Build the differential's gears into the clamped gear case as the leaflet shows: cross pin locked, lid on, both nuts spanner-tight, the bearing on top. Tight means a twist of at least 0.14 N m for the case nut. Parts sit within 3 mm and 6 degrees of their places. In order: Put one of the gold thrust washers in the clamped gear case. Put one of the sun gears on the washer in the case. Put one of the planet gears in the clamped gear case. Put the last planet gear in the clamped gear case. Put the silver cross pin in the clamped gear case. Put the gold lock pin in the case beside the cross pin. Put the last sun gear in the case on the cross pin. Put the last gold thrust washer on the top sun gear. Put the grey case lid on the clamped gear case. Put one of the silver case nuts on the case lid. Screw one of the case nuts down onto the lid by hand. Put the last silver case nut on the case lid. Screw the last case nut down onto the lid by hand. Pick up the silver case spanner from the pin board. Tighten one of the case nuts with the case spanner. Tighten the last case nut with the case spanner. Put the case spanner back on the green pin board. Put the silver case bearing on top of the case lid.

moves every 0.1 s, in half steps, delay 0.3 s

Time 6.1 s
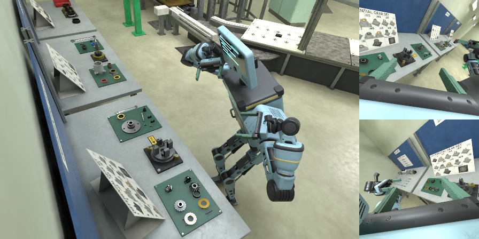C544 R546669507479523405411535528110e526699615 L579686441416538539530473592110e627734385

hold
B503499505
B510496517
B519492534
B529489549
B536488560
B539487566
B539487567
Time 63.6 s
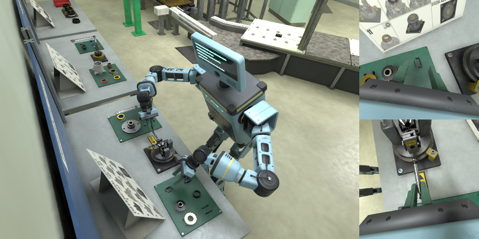C544 R471765500523588460414500449011e471724598 L508763411440578483491514599051e611725387

L519514449503476516500
L510508475501488508500
hold
hold
hold
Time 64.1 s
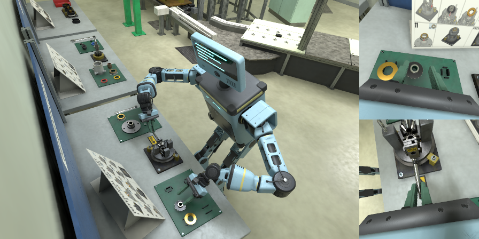C544 R472765497525588460414500448011e470724595 L516769389432565466456501590051e628726388

R503500490
R507500480500498502500
R509500479
R509498483
R509500485
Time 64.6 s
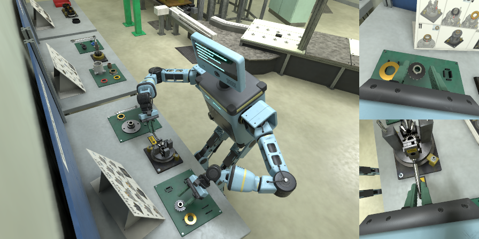C544 R473765496525588460415500448011e470724595 L516769388432564465454500589051e629726388

R509500485
R511500481
R514500477
R516500475
R516500475
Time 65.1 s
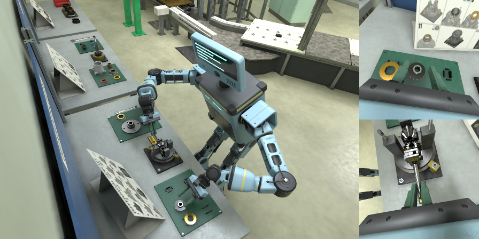C544 R475765491524588460415499447011e469725590 L516769388432564465454500589051e629726388

R516500475
R516500475
R514500475
R514500477
R509500487
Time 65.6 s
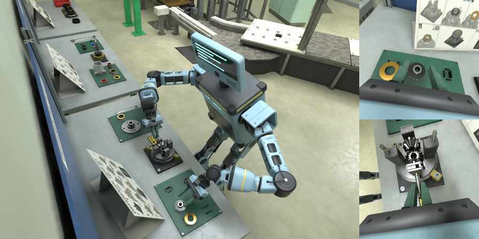C544 R479765484524588460415499448011e469725584 L516769388432564465454500589051e629726388

hold
hold
R500500500500500498510
R500500500502500498508
hold
hold
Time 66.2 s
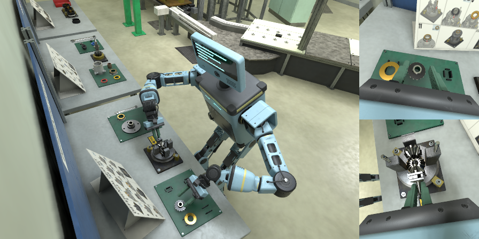C544 R482765480524588460415499448011e469725579 L516769388432564465454500589051e629726388

R498502504
R487502521
R475504538500502500500e501494540
R473504546
R477502541
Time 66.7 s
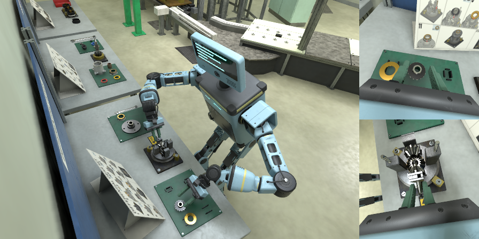C544 R482765481525589461415500447019e469725579 L516769388432564465454500589051e629726388

R486502525
hold
hold
R500500498500500500481
hold
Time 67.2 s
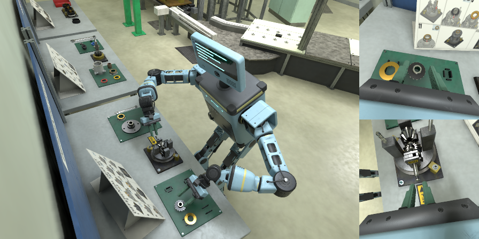C544 R476766490524589460414500448019e469725589 L516769388432564465454500589051e629726388

hold
hold
hold
R505500492
R509500485
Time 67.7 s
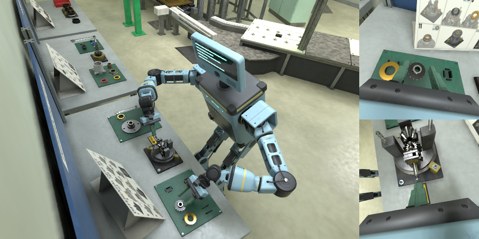C544 R476766490524589460414500448000e469725589 L516769388432564465454500589051e629726388

R511500479
R511500479
R513500481
R513500481
R511500481
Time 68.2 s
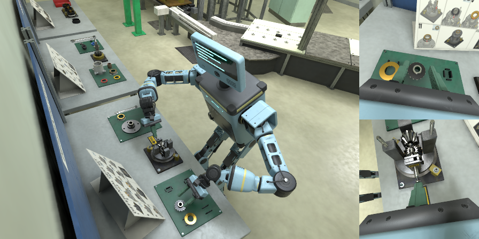C544 R477766487524589461414500448000e469725586 L516769388432564465454500589051e629726388

R511502481
R511502481
R511500481
R507500488
R502500498
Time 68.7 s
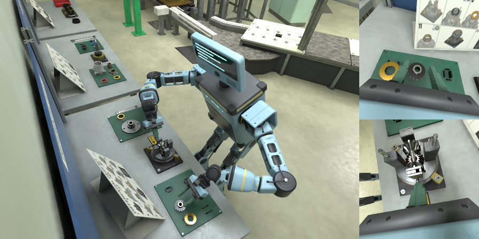C544 R481766482524589461414500448000e469725581 L516769388432564465454500589051e629726388

R498500506
R495500510
R495500508
hold
hold
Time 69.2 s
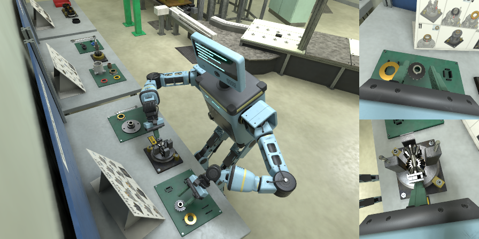C544 R482766480524589461414500448000e469725579 L516769388432564465454500589051e629726388

hold
hold
R500486500
R500470500
R500460500
R498462504502502500500
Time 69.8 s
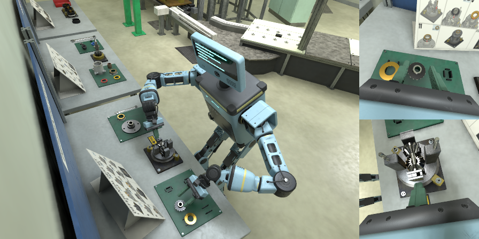C544 R481766481524589461414501448000e469725580 L516769388432564465454500589051e629726388

R490468529504510500500
R480474557508520501510
R471492580512528499508e505478573
R466508592514532499509
R465514600514534499500
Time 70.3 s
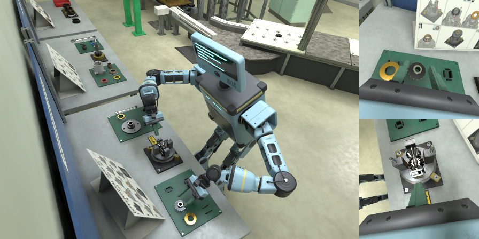C544 R480756485522590461412501453000e468721582 L516769387432564465454500589051e629726388

R465516600514534501504
R465514600516534501500
R465514602516536499503
R465514600514536499500
R463514600514534501503
